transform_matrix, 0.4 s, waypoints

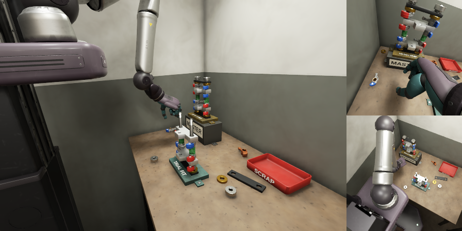R 414 184 134, 10 35 -93, 96 -26 0, 30, tips 15 15 125, 15 78 125, 6 43 74, -10 40 66, -21 39 59. Base. Camera 165 -512 372, 33 89 -30, 93 -36 -6
matrix: 0.246 0.965 0.095 0.414 0.897 -0.264 0.354 0.184 0.366 -0.002 -0.931 0.134; gripper: 0.030; thumb: 0.015 0.015 0.125; index: 0.015 0.078 0.125; middle: 0.006 0.043 0.074; ring: -0.010 0.040 0.066; little: -0.021 0.039 0.059
base: 0.000 0.000 0.000

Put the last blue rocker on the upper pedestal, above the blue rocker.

matrix: -0.271 0.958 -0.098 0.432 0.902 0.288 0.321 0.230 0.336 -0.002 -0.942 0.113; index: 0.015 0.077 0.125; little: -0.021 0.039 0.060
